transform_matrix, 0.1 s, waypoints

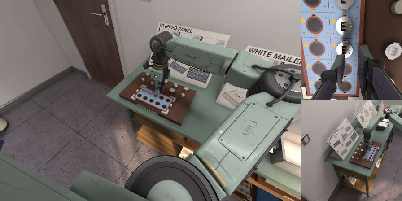R 662 147 71, 0 0 -100, 99 -15 0, 20. Base. Camera 227 27 517, 60 23 -77, 35 -94 0
matrix: 0.148 0.989 0.001 0.662 0.989 -0.148 0.001 0.147 0.001 0.001 -1.000 0.071; gripper: 0.020
base: 0.000 0.000 0.000

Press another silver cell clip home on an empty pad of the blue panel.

matrix: 0.089 0.996 0.000 0.714 0.996 -0.089 0.002 0.087 0.002 0.000 -1.000 0.074; gripper: 0.034
base: 0.001 0.000 0.000
